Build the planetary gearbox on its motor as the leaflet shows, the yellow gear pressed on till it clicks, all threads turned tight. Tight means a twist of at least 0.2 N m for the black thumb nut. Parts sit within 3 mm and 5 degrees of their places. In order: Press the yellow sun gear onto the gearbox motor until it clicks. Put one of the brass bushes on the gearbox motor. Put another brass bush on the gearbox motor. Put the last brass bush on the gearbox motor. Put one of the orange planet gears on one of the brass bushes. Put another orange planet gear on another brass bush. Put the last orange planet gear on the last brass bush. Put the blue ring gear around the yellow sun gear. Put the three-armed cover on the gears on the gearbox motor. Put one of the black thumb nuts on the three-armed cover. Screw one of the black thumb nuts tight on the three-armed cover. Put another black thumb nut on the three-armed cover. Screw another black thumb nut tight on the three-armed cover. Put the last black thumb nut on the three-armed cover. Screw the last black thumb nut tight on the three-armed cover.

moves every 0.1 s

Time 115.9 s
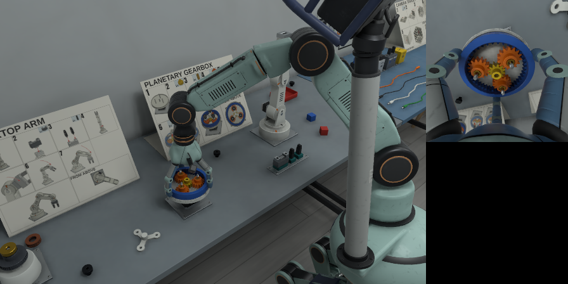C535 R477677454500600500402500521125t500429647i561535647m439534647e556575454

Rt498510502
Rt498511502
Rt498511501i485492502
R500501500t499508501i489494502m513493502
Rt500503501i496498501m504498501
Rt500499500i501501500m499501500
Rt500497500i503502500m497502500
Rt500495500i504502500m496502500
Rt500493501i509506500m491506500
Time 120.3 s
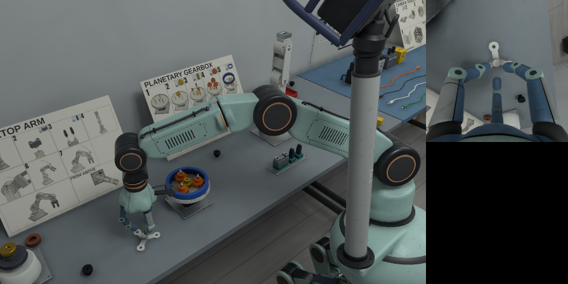C535 R449686417500600500466500406027t500478647i518511647m482511647e532603434

R499513501
R499524501
R500523501
R500514501
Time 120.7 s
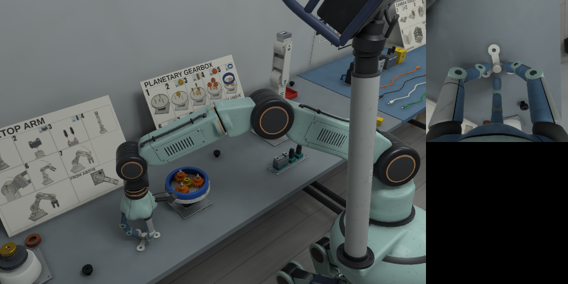C535 R448693417500600500466500406027t500478647i518511647m482511647e531606434

R500508501
R500504500
hold
R500500500
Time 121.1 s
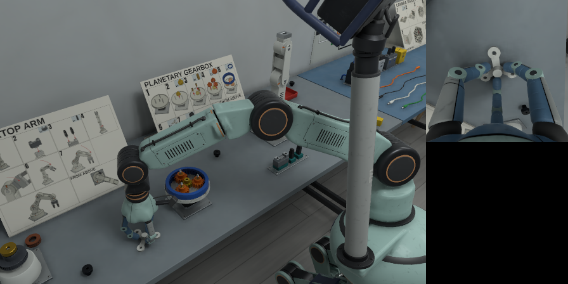C535 R449695417500600500466500406027t500478647i518511647m482511647e531607434

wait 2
Rt500505500i495497500m505497500
hold
Rt500505500i495497500m505497500
Rt500505500i495497500m505497500
